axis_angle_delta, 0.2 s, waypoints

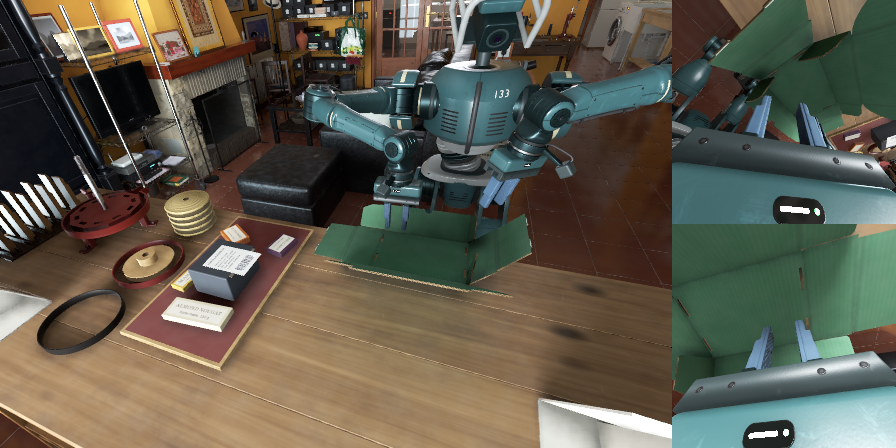R 460 -147 934, 7 1 -100, 3 -100 -1, 31. L 457 65 1039, -3 -24 -97, 70 -70 16, 36. Base. Camera 1153 -19 1450, -74 -32 -59, -35 93 -6

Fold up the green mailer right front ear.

right position: -1.5 -2.0 4.4; rotation: 0.27 0.21 -0.94 13.3; gripper: 0.0
left position: 0.3 -2.6 -0.4; rotation: 0.33 -0.26 -0.91 19.3; gripper: 6.6
base: 0.0 0.0 0.0
